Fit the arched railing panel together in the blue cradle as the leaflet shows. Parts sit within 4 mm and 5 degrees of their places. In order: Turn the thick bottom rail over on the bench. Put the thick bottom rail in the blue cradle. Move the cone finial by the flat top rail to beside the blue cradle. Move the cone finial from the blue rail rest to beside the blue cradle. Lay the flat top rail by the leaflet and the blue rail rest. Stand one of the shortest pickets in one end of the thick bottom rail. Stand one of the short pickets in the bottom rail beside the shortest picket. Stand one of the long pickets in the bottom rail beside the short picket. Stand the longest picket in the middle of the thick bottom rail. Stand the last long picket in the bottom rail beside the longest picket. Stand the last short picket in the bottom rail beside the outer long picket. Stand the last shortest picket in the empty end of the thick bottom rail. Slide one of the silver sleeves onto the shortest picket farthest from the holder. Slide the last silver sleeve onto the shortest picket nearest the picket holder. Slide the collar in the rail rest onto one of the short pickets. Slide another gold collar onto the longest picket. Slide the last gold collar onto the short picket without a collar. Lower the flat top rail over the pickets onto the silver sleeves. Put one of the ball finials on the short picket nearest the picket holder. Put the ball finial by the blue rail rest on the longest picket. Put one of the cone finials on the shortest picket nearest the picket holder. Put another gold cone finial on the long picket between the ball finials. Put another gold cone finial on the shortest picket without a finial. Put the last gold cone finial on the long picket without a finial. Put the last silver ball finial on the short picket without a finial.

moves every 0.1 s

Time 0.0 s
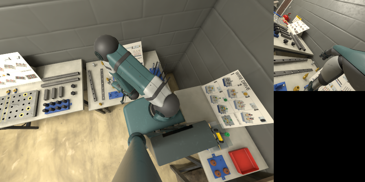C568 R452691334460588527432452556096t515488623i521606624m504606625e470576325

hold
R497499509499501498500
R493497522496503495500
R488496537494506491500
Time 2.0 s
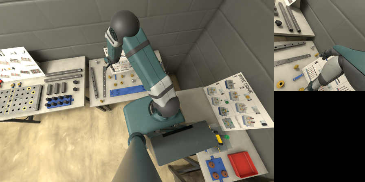C568 R440687382500600499436501577096t515488623i521606624m504606625e489558329

R499499497501499500500 B479499564
B477498570
R501500500500500500500 B476498569
B478499565
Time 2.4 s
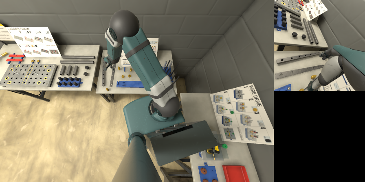C568 R440687382500600500435500576096t515488623i521606624m504606625e491558332

B482499554
B487499541
B492500523
R501500501 B498500511
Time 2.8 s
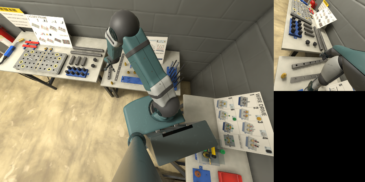C568 R440687383500600500435500576096t515488623i521606624m504606625e489558330

R501500502 B504500513
B510500527
R499501500 B515500543
R498500499 B519501556
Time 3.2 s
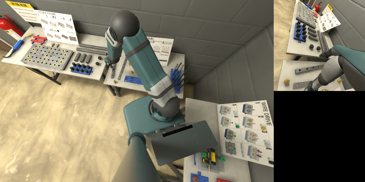C568 R440687383500600500436500576096t515488623i521606624m504606625e491558330

R499500499 B523501567
B526501573
B527502577
B527502579
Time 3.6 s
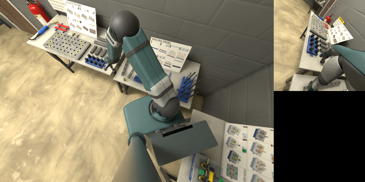C568 R439687382500600500435500576096t515488623i521606624m504606625e491558329

R499500499 B526502577
B524502570
B521501561
R501500500 B517501548
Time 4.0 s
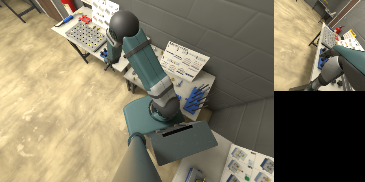C568 R440687382500600500435500576096t515488623i521606624m504606625e491558329

R501499500 B512501535
R501499500 B507500521
R501499500 B503500504
R502500500 B500500488
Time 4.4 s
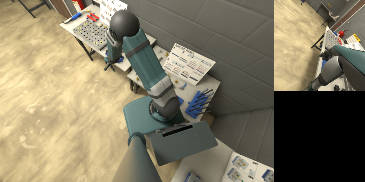C568 R440687383500600500436500576096t515488623i521606624m504606625e489558330

B500500472
R501500501 B500500456
B500500443
R501500501 B500500434
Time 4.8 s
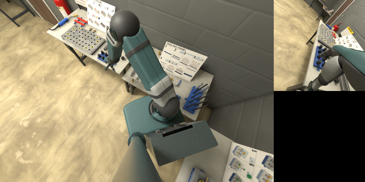C568 R440687383500600500436500577096t515488623i521606624m504606625e488558328

B500500427
R501500500 B500500423
R500500501500501500500 B500500422
B500500425
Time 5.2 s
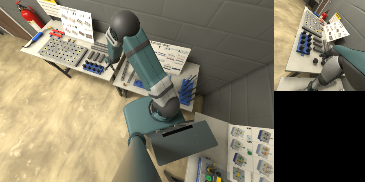C568 R440687383500600500436500577096t515488623i521606624m504606625e488558328

R500500500500500500500 B500500432
B500500442
B500500454
B500500468
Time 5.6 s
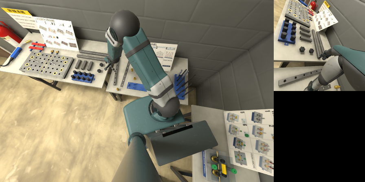C568 R440687383500600500436500577096t515488623i521606624m504606625e489558329

R500499499 B500500484
hold
R499500499
hold
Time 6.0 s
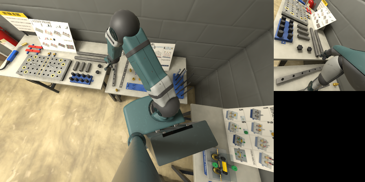C568 R440687383500600500436500577096t515488623i521606624m504606625e490558330

hold
hold
hold
hold
R500503500e500503500
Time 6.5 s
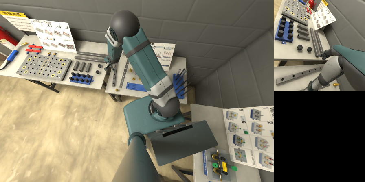C568 R440687383500600500436500577096t515488623i521606624m504606625e489558330

R500509500e500509500
R500514500e500515500
R500519500e500519500
R500523500e499522501
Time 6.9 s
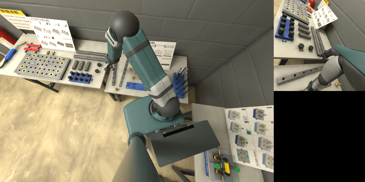C568 R440688383500600500436500577096t515488623i521606624m504606625e489557330

R500527500e498525502
R500525500e499524502
R500523500e500522500
R500521500e500521500
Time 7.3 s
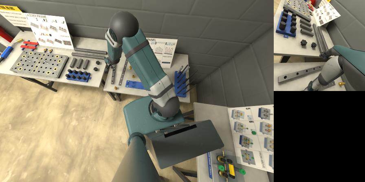C568 R440689383500600500436500577096t515488623i521606624m504606625e489558330

R500520500e500520500
R500519500e500519500
R500519500e501519499
R501521500e501521499
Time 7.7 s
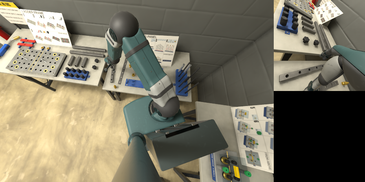C568 R440689383500600500436500577096t515488623i521606624m504606625e489558330

R501522500e500523500
R500521500e500522500
R500521500e500521500
R500521500e500521500
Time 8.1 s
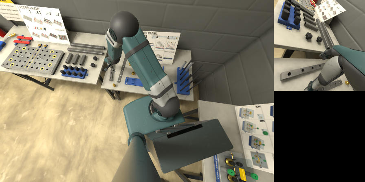C568 R440689383500600500436500577096t515488623i521606624m504606625e489558330

R500521500e500521500
R500521500e500521500
R500521500e500521500
R500521500e500521500
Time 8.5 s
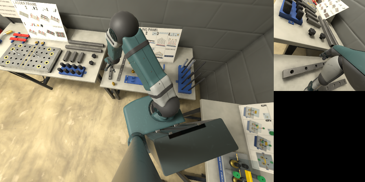C568 R440689383500600500436500577096t515488623i521606624m504606625e489558330

R500521500e500521500
R500521500e500521500
R500520500e500520499
R500519500e501520499
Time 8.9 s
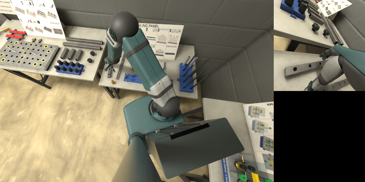C568 R440689383500600500436500577096t515488623i521606624m504606625e489558330

R500515500e502517497
R500510500e502512498
hold
hold
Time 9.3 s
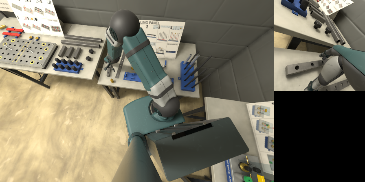C568 R440687383500600500436500577096t515488623i521606624m504606625e489558330

hold
hold
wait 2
Rt515509502i501506498m500502500
Rt545536498i502518491m500514497
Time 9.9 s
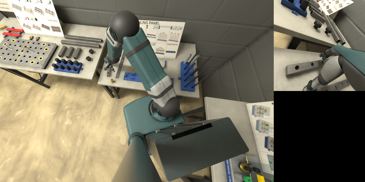C568 R440687383500600500436500577096t523492624i522608623m504608625e489558330

Rt559566481i504527484m500527492
Rt542587461i504530477m500538482
Rt503583453i503520483
Rt480555467i502510490m500515489
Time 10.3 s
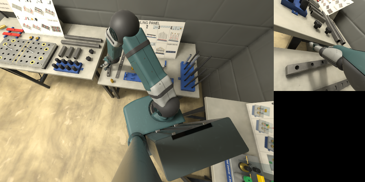C568 R440687383500600500436500577040t575587583i526638603m504646609e489558330

Rt480525486m500507494
Rt493504500i498494506m500498502
Rt495489508i491468521m500467517
Rt489475513i490434525m500415509
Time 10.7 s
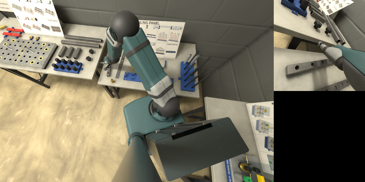C568 R440687383500600500436500577014t558595583i520621617m504629619e489558330

Rt477462508i494424515m502404473
Rt468455496i499441502m502434453
Rt475469492m502475463
Rt484481493
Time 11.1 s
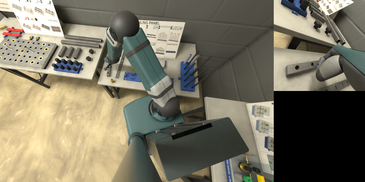C568 R440687383500600500436500577000t527549582i516553626m506545580e489558330

Rt493495496i501497499m500499496
R500500501t497498499i501497499m500499495
R500500511501502501500t498498500i500497499
R499499524503504503500i500499500
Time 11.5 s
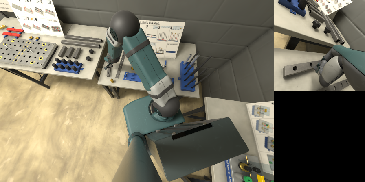C568 R440687386499600501437499578000t522545580i517548624m506543575e489559330

R499498538504506505500t499499500
R498496548505508507500
R498496553506508507500
R499497555506508507500
